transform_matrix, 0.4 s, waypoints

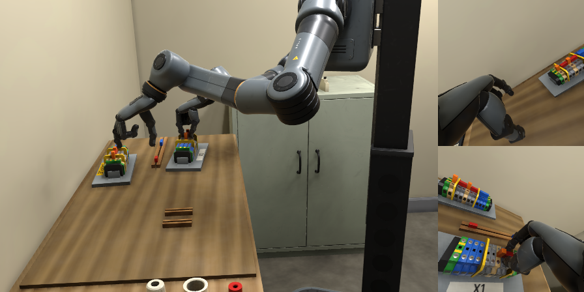R 536 42 89, 9 -1 -100, 99 -12 9, 0, tips 16 35 123, 24 58 126, 6 45 67, -13 42 60. L 518 398 173, 1 0 -100, -87 -49 -1, 46, tips 16 -3 123, 27 -89 125, 6 -44 74, -13 -40 66. Base. Camera -106 1371 546, 35 -88 -33, -93 -35 -5
right matrix: 0.118 0.989 0.093 0.536 0.993 -0.117 -0.013 0.042 -0.002 0.094 -0.996 0.089; gripper: 0.000; thumb: 0.016 0.035 0.123; index: 0.024 0.058 0.126; middle: 0.006 0.045 0.067; ring: -0.013 0.042 0.060
left matrix: 0.489 -0.872 0.006 0.518 -0.872 -0.489 0.003 0.398 0.000 -0.006 -1.000 0.173; gripper: 0.046; thumb: 0.016 -0.003 0.123; index: 0.027 -0.089 0.125; middle: 0.006 -0.044 0.074; ring: -0.013 -0.040 0.066
base: 0.000 0.000 0.000

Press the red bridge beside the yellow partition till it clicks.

right matrix: 0.118 0.989 0.093 0.536 0.993 -0.117 -0.013 0.042 -0.002 0.094 -0.996 0.094; gripper: 0.014; thumb: 0.017 0.023 0.123; index: 0.026 0.067 0.125; middle: 0.006 0.044 0.071; ring: -0.013 0.041 0.064
left matrix: 0.490 -0.872 0.010 0.518 -0.872 -0.490 -0.003 0.398 0.007 -0.007 -1.000 0.173; gripper: 0.047
base: 0.000 0.000 -0.001
